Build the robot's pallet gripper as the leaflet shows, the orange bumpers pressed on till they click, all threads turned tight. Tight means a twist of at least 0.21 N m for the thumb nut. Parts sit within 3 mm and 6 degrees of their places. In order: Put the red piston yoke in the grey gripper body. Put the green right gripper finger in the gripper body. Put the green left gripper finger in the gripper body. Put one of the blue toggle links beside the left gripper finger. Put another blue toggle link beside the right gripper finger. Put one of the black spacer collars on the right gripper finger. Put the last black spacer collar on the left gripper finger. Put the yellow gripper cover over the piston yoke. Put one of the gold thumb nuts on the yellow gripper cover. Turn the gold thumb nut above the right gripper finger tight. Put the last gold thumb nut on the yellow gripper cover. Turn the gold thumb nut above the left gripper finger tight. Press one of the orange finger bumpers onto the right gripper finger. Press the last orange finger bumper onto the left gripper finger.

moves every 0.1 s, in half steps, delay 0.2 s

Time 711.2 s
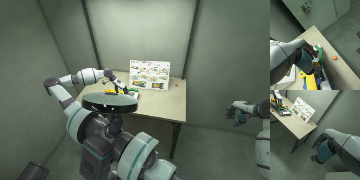C542 R623672371500600500500500600028t522533653i534582655m509582654e596673252 L451741506500600500403500525038t524473654i533415654m509415655e327677468

L504500504t493490498
Lt493489498
Lt493488498
Lt494487497
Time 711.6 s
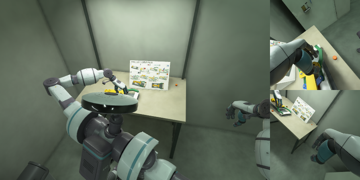C542 R623671371500600500500500600028t522533653i534582655m509582654e596673252 L451741506500600500403500525038t522474654i533415654m509415655e327677468

hold
L507502511t495486497
L510502523
L519502530t495485497e522490522
